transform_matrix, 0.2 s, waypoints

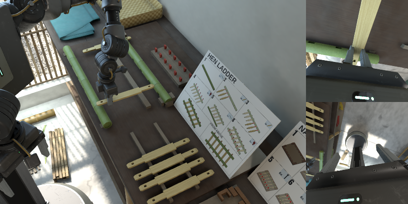R 373 -100 423, 0 0 -100, 0 -100 0, 110. L 205 435 74, -3 -4 -100, 83 -56 0, 19. Base. Camera 818 -300 1092, -32 59 -74, 88 48 0
right matrix: 1.000 0.000 -0.001 0.373 0.000 -1.000 0.000 -0.100 -0.001 0.000 -1.000 0.423; gripper: 0.110
left matrix: 0.560 0.828 -0.025 0.205 0.827 -0.561 -0.038 0.435 -0.046 0.000 -0.999 0.074; gripper: 0.019
base: 0.000 0.000 0.000

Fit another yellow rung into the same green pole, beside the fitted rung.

left matrix: 0.560 0.828 -0.033 0.158 0.827 -0.561 -0.042 0.467 -0.053 -0.004 -0.999 0.075; gripper: 0.000
